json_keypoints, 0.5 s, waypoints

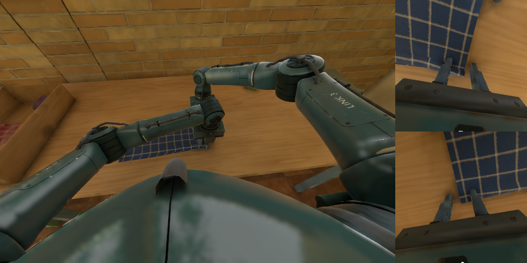R 538 -98 19, -15 -1 -99, 0 100 -1, 38. L 411 -91 20, 15 0 -99, -1 -100 0, 38. Base. Head -8 52. Camera 104 -10 493, 61 -9 -79, -14 -99 0
{"right": {"points": [556.6, -97.2, 137.7, 538.1, -127.1, 19.4, 538.1, -68.8, 19.0]}, "left": {"points": [392.8, -90.9, 138.5, 410.9, -120.1, 19.8, 411.6, -61.7, 19.9]}, "base": [0.0, 0.0, 0.000], "head": [-0.140, 0.908]}

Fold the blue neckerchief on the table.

{"right": {"points": [556.6, -97.2, 133.7, 538.1, -127.1, 15.4, 538.2, -68.8, 15.0]}, "left": {"points": [392.9, -91.0, 134.6, 411.0, -120.2, 16.0, 411.7, -61.9, 16.0]}, "base": [0.1, -0.1, 0.000]}
